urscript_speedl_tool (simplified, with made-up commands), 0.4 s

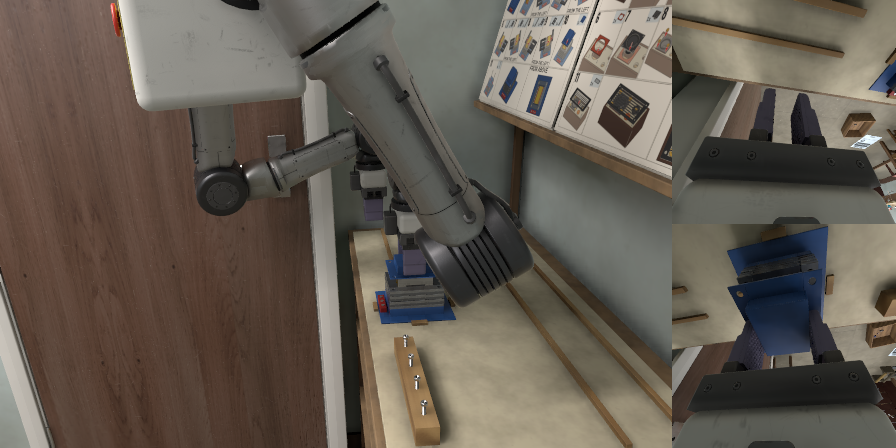R 115 389 847, 0 100 0, 2 0 -100, 52. L 62 372 1074, 0 100 0, 2 0 -100, 22. Base. Camera 489, -2 34 94, 100 5 0

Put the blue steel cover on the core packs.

right: speedl(in_tool([-0.001, 0.005, 0.019, -0.01, 0.04, 0.00]), a=5)
right: rq_move(127)
left: speedl(in_tool([0.000, 0.000, 0.000, 0.00, 0.00, 0.00]), a=5)
left: rq_move(196)
set_base([0.000, 0.000, 0.000])
